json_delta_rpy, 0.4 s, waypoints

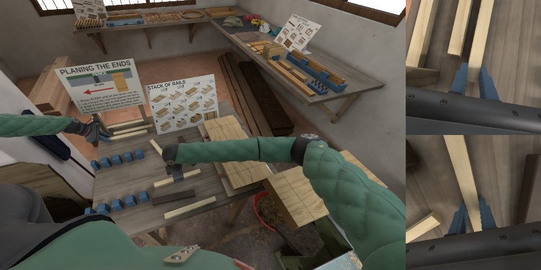R 477 257 797, 0 0 -100, -82 -58 0, 21. L 597 749 801, 38 -39 -84, -83 -55 -12, 21. Base. Head 16 49. Camera 136 31 1581, 63 18 -76, 27 -96 0

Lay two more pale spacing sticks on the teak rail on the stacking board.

{"right": {"position": {"x": 0.9, "y": 1.0, "z": 12.7}, "rotation": {"roll": 0.1, "pitch": 0.0, "yaw": 0.0}, "grip": 0.00}, "left": {"position": {"x": -4.2, "y": 5.5, "z": 10.1}, "grip": 0.00}, "base": {"forward": 0.1, "left": 0.0, "turn_left": 0.0}, "head": {"pan": -0.2, "tilt": -0.1}}
